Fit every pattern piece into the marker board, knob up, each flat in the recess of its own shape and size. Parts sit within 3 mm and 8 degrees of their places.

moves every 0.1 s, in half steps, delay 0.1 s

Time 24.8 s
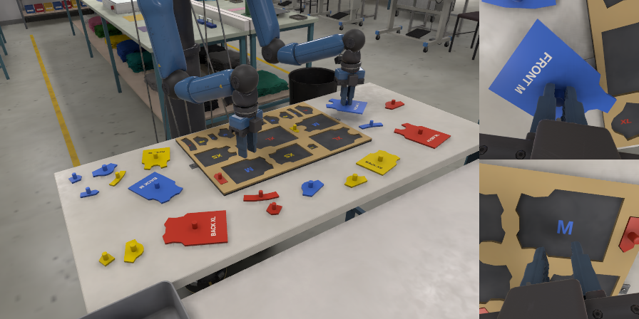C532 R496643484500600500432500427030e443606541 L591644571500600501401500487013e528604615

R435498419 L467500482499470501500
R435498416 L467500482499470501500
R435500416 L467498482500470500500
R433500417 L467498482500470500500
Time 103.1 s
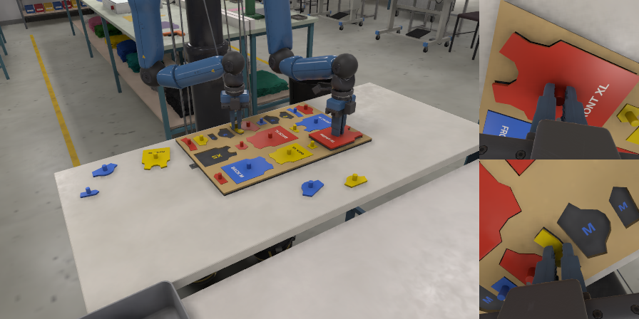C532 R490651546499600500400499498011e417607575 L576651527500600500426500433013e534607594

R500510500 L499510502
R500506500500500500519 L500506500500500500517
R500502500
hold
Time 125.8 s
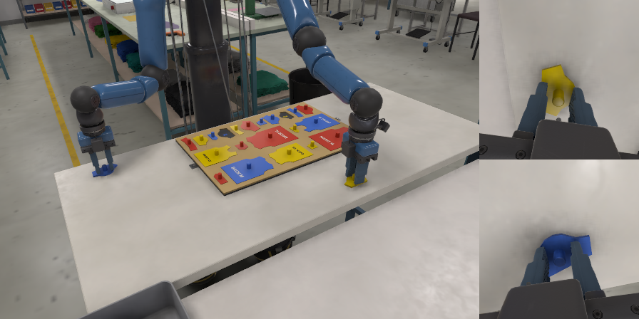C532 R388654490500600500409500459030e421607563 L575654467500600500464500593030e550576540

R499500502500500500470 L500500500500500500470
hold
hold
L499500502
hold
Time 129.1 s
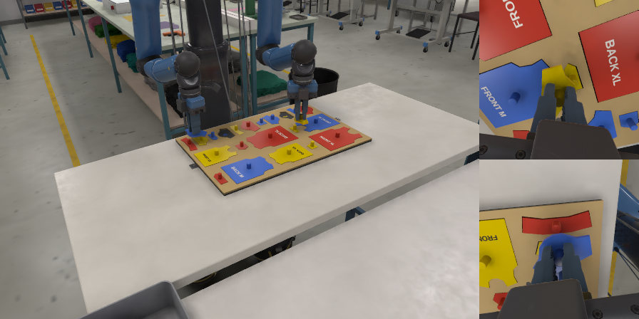C532 R459644530499600500449500586012e410604589 L545644549500600500400500496013e521605625

R565500534501536498500 L474500574500470500500
R563500533501536498500 L475500572500470500500
R559500532500534500500 L477500566502472501500
R552500527500530500500 L479500558502474501500
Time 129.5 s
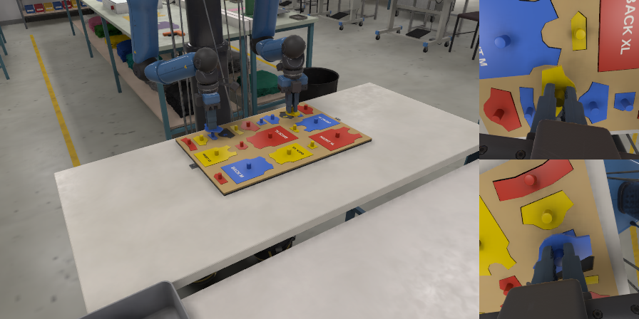C532 R473644537500600500474500597012e410606582 L540644565500600500404500472013e517599642

R538506519501522498500 L486506542500480500500
R524514512501514498500 L491514527500488500500
R511524506 L496526511
R502530501500502500500 L497532503
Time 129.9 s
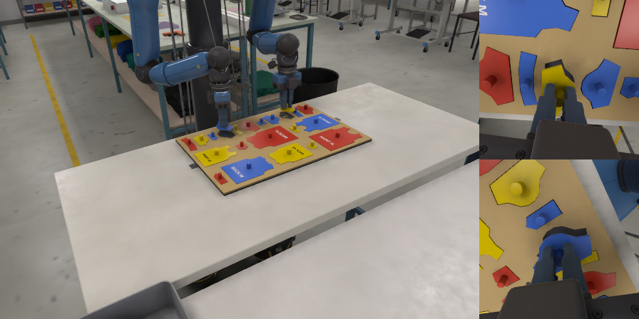C532 R480646542500600500489500599012e412606579 L537646574500600500408500460013e515595650

R499522497 L500520500
L500506500
hold
hold
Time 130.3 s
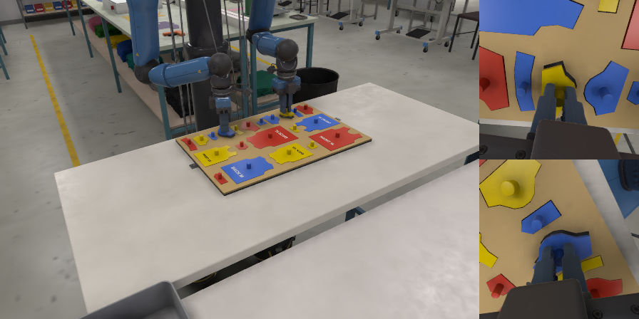C532 R480650541500600500489500599012e411606579 L537650574500600500408500460013e515594650

R499502502 L501504498
R501506503 L499508497
R499510502 L499510497
R500512500 L500512500
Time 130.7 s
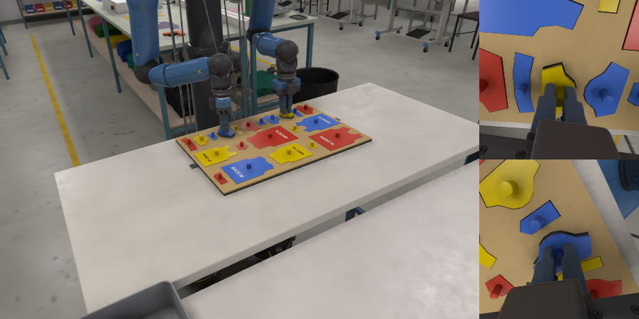C532 R480651542500600500489500599012e411606580 L537651573500600500408500460013e516595650

R500510500 L500510500
R500506500500500500517 L500506500500500500517
hold
hold
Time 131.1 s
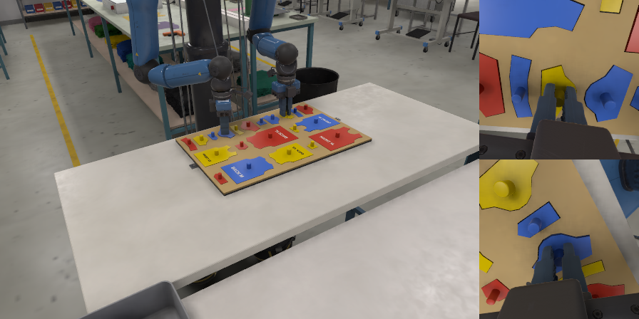C532 R480653542500600500489500599013e411606580 L537653573500600500408500460013e516595650

hold
hold
hold
R500496500 L500496500
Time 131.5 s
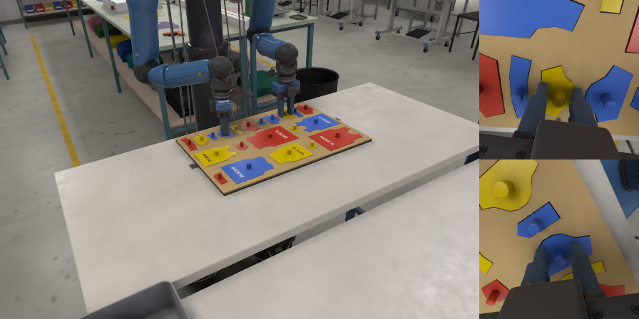C532 R480653542500600500489500599029e411606580 L537653573500600500408500460030e515595650

R500482500 L500482500
R498464499 L503466499
R491458495 L509460492
R478462489 L521462481
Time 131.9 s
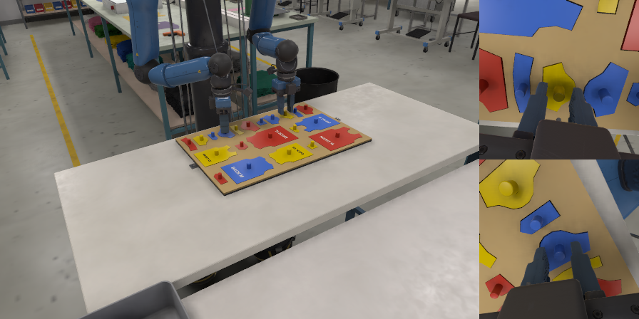C532 R480648541500600500489500599029e411606580 L537648573500600500408500460030e515595649

R461478477 L541478465
R443492467 L560492452
R433500461 L575500451
R427502458 L586500454
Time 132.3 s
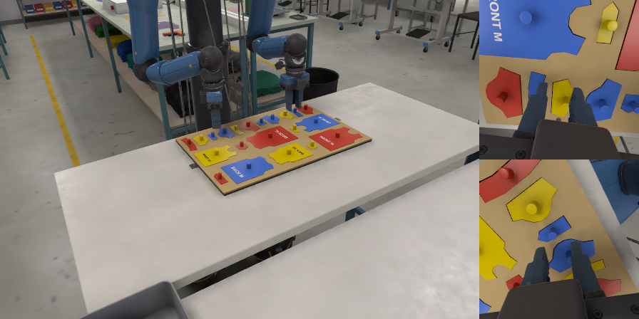C532 R470643536500600500489500599029e409605586 L548644565500600500408500460030e513602632

R424500456 L596500468
R424500456 L601500486
R424500456 L600500509
R424500456 L596500529
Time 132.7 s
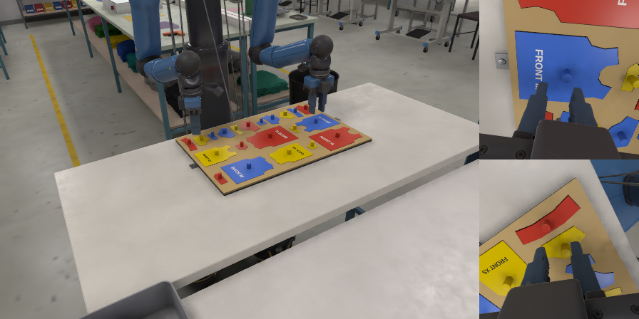C532 R453644526500600500489500599029e414604593 L569644559499600500408500460030e518606615

R424500456 L588500547
R424500456 L579500561
R429500458 L565500567
R438500463 L553500563
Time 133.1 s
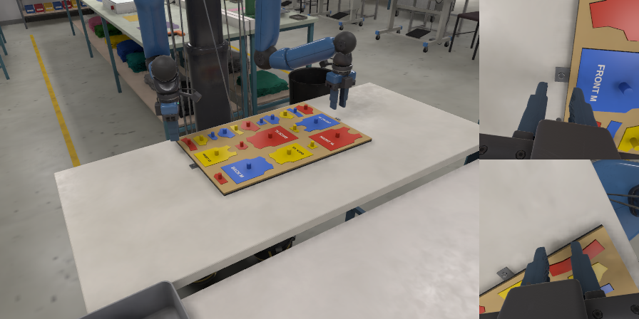C532 R436644517500600500489500599029e422605592 L588644570500600500408499460030e522607608

R454500473 L537500550
R469500484 L519500531
R486500491 L508500515
R497498497500500500500
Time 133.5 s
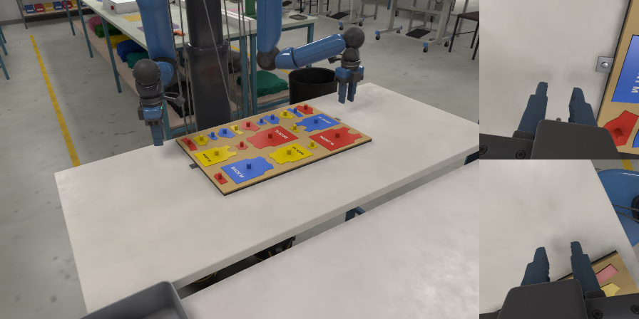C532 R427644512500600500489500599029e425606589 L595644580500600500408500460030e523607607

L498500499500500500500
R500500500 L498500499
hold
hold
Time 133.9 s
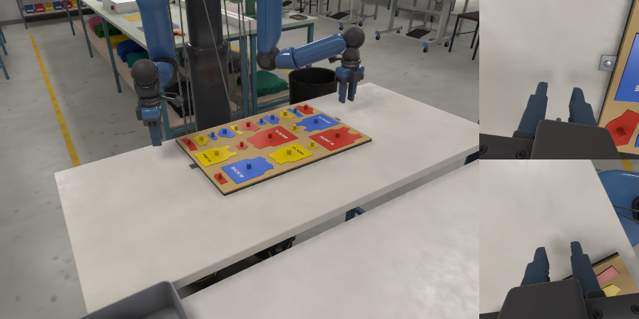C532 R427644512500600500489500599029e425606589 L595644580500600500408500460030e523607607

hold
hold
hold
hold
